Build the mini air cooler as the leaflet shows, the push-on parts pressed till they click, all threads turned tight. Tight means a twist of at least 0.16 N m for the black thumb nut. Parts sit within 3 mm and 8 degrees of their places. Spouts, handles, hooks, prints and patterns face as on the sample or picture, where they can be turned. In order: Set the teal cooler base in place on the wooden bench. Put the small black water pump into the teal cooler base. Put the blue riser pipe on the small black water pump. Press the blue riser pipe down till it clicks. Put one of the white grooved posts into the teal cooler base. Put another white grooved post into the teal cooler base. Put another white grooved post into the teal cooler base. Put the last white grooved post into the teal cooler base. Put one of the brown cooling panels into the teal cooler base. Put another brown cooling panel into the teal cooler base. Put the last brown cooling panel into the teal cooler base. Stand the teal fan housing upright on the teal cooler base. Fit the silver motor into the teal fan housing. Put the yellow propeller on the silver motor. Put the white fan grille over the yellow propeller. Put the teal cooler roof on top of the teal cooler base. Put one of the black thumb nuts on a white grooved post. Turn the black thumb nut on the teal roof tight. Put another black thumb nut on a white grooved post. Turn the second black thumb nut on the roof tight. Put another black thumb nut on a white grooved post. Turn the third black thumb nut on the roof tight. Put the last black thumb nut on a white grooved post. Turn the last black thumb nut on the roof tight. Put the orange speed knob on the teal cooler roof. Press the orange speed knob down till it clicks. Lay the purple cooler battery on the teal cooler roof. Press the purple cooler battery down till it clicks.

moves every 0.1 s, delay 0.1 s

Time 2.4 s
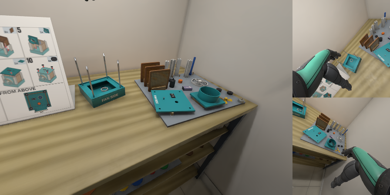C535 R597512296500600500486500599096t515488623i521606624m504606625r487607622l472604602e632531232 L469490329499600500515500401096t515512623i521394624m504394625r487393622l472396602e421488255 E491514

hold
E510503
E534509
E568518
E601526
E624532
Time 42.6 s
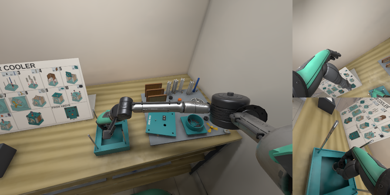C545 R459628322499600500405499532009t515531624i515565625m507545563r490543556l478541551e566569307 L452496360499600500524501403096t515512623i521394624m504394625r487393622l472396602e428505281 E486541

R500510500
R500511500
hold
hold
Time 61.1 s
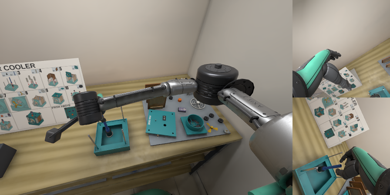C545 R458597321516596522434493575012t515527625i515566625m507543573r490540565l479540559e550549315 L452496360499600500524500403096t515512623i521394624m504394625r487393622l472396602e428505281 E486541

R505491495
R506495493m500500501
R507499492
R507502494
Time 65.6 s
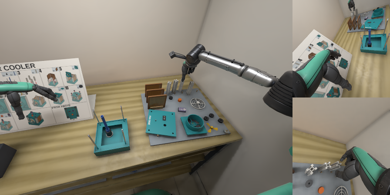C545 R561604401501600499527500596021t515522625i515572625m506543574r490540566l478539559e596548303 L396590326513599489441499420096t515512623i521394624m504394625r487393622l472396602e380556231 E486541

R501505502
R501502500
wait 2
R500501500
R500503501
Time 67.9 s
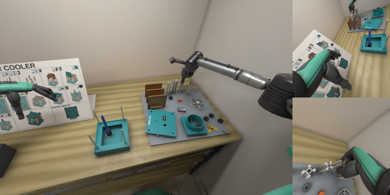C545 R563612403501600500527500596007t516532625i515565625m506543574r490540566l478539559e594550304 L396590326513599489441499420096t515512623i521394624m504394625r487393622l472396602e380556232 E486541

Rt500501500i500499500
Rt500505498i500495498m500500499
Rt501509497i501491497m500500497r500500497l501500497
Rt501512496i502489497
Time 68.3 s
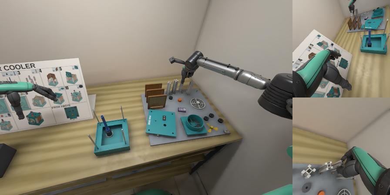C545 R563612403501600500527500596005t515533625i515564625m506543574r490540566l478539559e594550304 L396590326513599489441499420096t515512623i521394624m504394625r487393622l472396602e380556232 E486541

R500497500m500500497r500500497
R500491500m500500497r500500497l501500498
R500485500t500506498i500493498m500500497l500500498
R500483500t500504499i500495499m500500497r500500497l500500498
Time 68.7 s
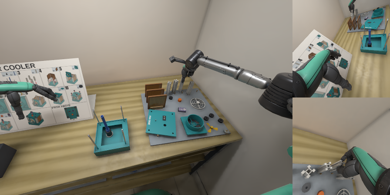C545 R563610403501600500527500596003t515535624i516563625m506544570r490540562l479540556e595549304 L396590326513599489441499420096t515512623i521394624m504394625r487393622l472396602e380556232 E486541

R499487500m500500497l500501498
R500493499m500500497r500501498
R500498499m500501498
hold
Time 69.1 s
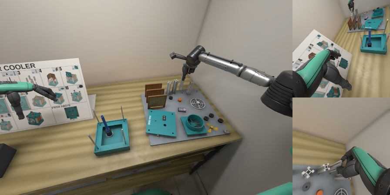C545 R563606403501600500527500596005t515534624i515563625m506544566r490541559l479540553e595548304 L396590326513599489441499420096t515512623i521394624m504394625r487393622l472396602e380556232 E486541

hold
R500494500
R500487500
R500475500
R500466499
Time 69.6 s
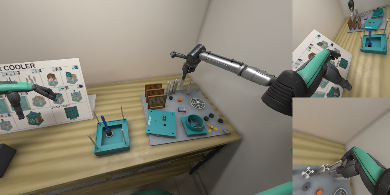C545 R563604403501600500527500596005t515534624i515563625m506545565r490541559l479541553e596547304 L396590326513599489441499420096t515512623i521394624m504394625r487393622l472396602e380556232 E486541

R497456498
R493455496500499500500
R484460491500498500500e502485500
R476470484499497500500
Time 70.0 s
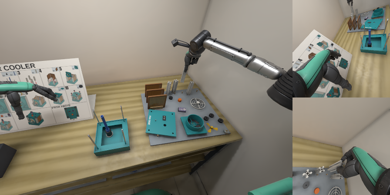C545 R562588403501600500527499596005t515534624i515563625m506545565r490541559l479541553e597542304 L396590326513599489441499420096t515512623i521394624m504394625r487393622l472396602e380556232 E486541

R465480477499496500500
R458488473500495500500
R453493471500495500500t501507498i501494498r499501500
R453495470500495500500t501508498i501492498m500500499r499501499l500501499
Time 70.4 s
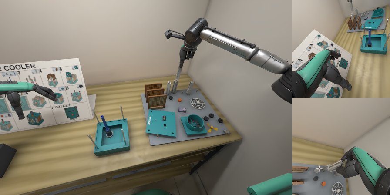C545 R551579396501600500523500597005t515534624i515563625m506545565r490541559l479541553e597539304 L396590326513599489441499420096t515512623i521394624m504394625r487393622l472396602e380556232 E486541

R452494470500494501500t501510497i501491497r500501498e493496505
R452494469500494501500t501511497i501490497m500500498r500501498l500501498
R452494469500494500500t502512496i502489496
R453494470499494500500t502510497i502491497r500501499
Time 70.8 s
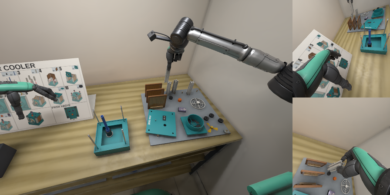C545 R530576382501600501515499599004t515534624i515562625m506545564r490542557l478542552e595539305 L396590326513599489441499420096t515512623i521394624m504394625r487393622l472396602e380556232 E486541

R453494470499494500500t501509498i501492498
R453494470500495500500t501510497i501491497
R452494470500495500500t500506498i500494498e476497511
R452494470500495500500t500504499i500495499e473495511
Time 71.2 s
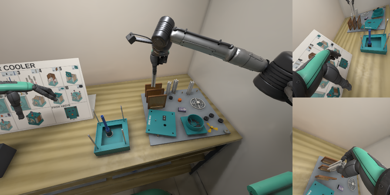C545 R514575372501600501508499600004t516534624i515563625m507545563r490543556l478542551e587539310 L396590326513599489441499420096t515512623i521394624m504394625r487393622l472396602e380556232 E486541

R452494470500494500500m500500501r500500501l500499501e472496510
R452495469500494500500i501495499e468498510
R453494470500494501500m500500502r500499502l501499502e465498509
R453494470500495501500e465497507
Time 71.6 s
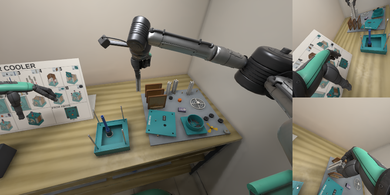C545 R494573360501600502500498600005t516534624i515563625m507545564r490543557l478541552e575538314 L396590326513599489441499420096t515512623i521394624m504394625r487393622l472396602e380557232 E486541

R453493470500495501500t501506498i501494498
R453494469500494500500i500495498
R453495469500494500500i500495499m500500501
R453494470500495500500t500505499
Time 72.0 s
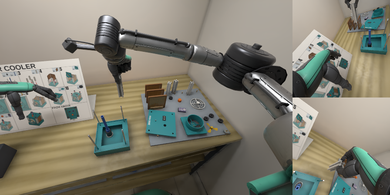C545 R473570346500600502492498600005t516534624i515563625m507544565r490542559l479541553e560537316 L396590326513599489441499420096t515512623i521394624m504394625r487393622l472396602e380557232 E486541

R454495470501495500500e458493497
R457497472501495501500e461493495
R464502476500495501500
R473506482
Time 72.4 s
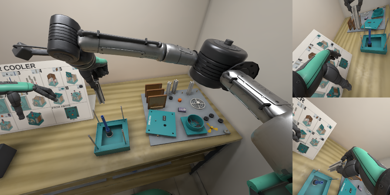C545 R457568335500600503486497599005t516534624i515563625m507544566r490542559l479541553e543534315 L396590326513599489441499420096t515512623i521394624m504394625r487393622l472396602e380557232 E486541

R484509490500498500500
R493508495
R498505499
R500502499
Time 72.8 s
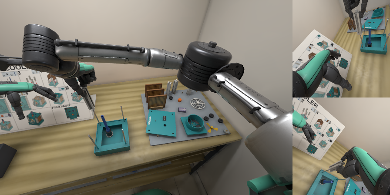C545 R447571329500600503482497598005t516534624i515563625m507544566r490542559l479541553e536536314 L396590326513599489441499420096t515512623i521394624m504394625r487393622l472396602e380556232 E486541

hold
hold
hold
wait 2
R501501500500499500500
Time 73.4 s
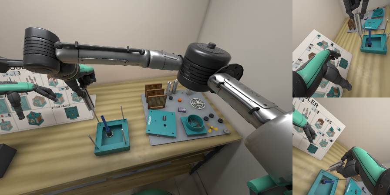C545 R447572329500600503481497598005t516534624i515563625m507544566r490542559l479541553e536536314 L396590326513599489441499420096t515512623i521394624m504394625r487393622l472396602e380556232 E486541

R501502500
R501503500500498500500
R501504500
R501504500
